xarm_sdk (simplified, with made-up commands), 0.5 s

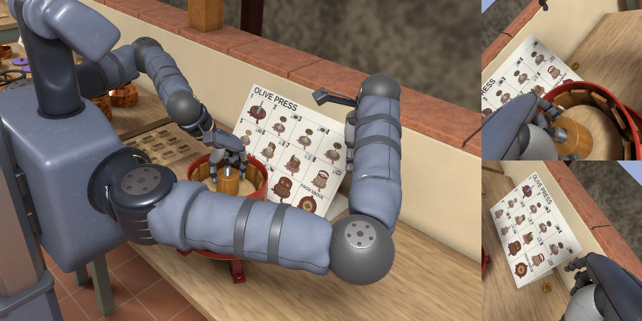R 540 -310 322, 0 0 -100, 82 57 0, 72, tips 15 -12 123, 15 105 123, 6 44 74, -10 40 66, -21 39 59. L 382 -87 217, -1 0 -100, -95 32 1, 33, tips 16 -14 125, 15 -80 126, 6 -45 61, -10 -43 56, -22 -42 51. Base. Camera -214 -695 833, 60 57 -56, 71 -70 4
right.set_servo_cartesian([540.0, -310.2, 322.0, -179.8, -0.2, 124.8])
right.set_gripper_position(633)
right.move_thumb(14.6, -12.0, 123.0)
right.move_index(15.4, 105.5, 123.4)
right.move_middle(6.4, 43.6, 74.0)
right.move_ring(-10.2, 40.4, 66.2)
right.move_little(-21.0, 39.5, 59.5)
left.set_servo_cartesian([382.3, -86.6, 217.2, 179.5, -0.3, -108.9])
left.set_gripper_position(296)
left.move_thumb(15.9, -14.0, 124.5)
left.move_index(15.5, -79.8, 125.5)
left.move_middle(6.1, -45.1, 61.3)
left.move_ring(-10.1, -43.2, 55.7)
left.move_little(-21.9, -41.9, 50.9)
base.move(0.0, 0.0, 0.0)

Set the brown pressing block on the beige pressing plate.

right.set_servo_cartesian([539.9, -310.6, 322.0, -179.8, -0.2, 124.8])
right.set_gripper_position(402)
right.move_thumb(15.5, 3.0, 124.3)
right.move_index(14.8, 81.7, 112.5)
right.move_middle(6.4, 43.4, 74.0)
right.move_ring(-10.2, 40.5, 66.3)
right.move_little(-20.6, 39.5, 59.5)
left.set_servo_cartesian([381.7, -86.6, 256.2, 179.3, -0.2, -109.0])
left.set_gripper_position(371)
left.move_thumb(15.8, -6.7, 124.6)
left.move_index(15.3, -86.9, 125.5)
left.move_middle(6.1, -44.6, 63.2)
left.move_ring(-10.4, -42.6, 55.8)
left.move_little(-21.2, -41.1, 51.5)
